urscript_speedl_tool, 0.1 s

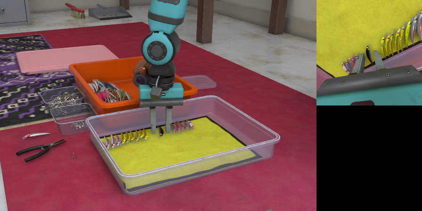R 8 457 899, 0 100 0, -100 0 -10, 27. Camera 478, 0 40 92, 100 0 0

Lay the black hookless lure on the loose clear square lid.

speedl(in_tool([0.002, 0.001, -0.003, 0.00, 0.00, 0.00]), a=5)
rq_move(245)
